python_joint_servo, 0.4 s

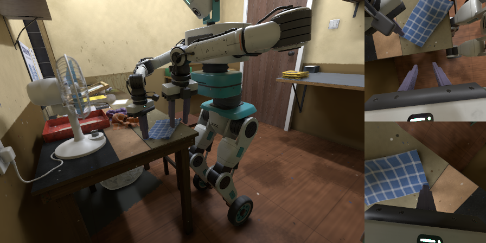R joints 73 5 -87 71 73 -86 -50, 487 11 766, 0 -1 -100, 90 43 0, 0. L joints 97 55 -103 119 95 -71 -28, 392 176 864, 0 -20 -98, -100 0 0, 50. Torso joints 321. Base. Camera 714 744 1134, -47 -79 -38, -84 53 -6
right.servo_j([1.267, 0.095, -1.520, 1.235, 1.276, -1.499, -0.876])
right.gripper.move(0.000)
left.servo_j([1.686, 0.963, -1.804, 2.074, 1.662, -1.237, -0.491])
left.gripper.move(0.050)
torso.move(0.321)
base.move(0.000, 0.000, 0.000)

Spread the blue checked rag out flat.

right.servo_j([1.266, -0.005, -1.539, 1.153, 1.275, -1.487, -1.057])
left.servo_j([1.686, 0.963, -1.804, 2.071, 1.663, -1.237, -0.493])
